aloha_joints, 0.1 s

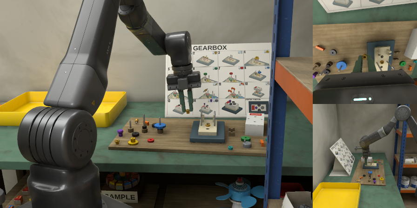R joints -17 47 73 -7 59 -10, 636 82 89, 5 -9 -99, 50 -86 10, 14. Torso joints 440. Base. Camera -322 -582 467, 73 61 -30, 63 -77 -4
[-0.291, 0.818, 1.281, -0.117, 1.025, -0.174, 0.13, 0.440, 0.000, 0.000, 0.000]

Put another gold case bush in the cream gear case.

[-0.223, 0.799, 1.298, -0.155, 1.007, -0.214, 0.00, 0.440, 0.000, 0.000, 0.000]
